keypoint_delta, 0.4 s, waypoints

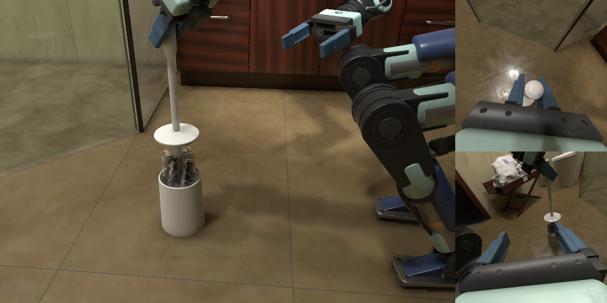R 160 254 829, -75 24 -61, -61 9 79, 94. L -116 213 751, -50 75 44, 66 1 75, 27. Camera 652, 0 52 85, 100 0 0

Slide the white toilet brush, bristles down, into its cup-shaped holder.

L493579507487506473523507514
